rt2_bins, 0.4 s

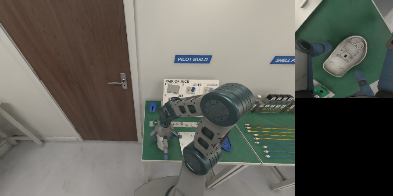R 393 -5 33, 0 0 -100, 11 99 0, 78, tips 0 -48 158, 125 0 137, 0 48 158, -125 0 137. Base. Camera 24 150 708, 76 -11 -64, -15 -99 0

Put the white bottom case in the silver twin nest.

0 128 128 117 128 128 128 132 128 128 128 128 128 128 128 128 128 128 128 128 128 128 128
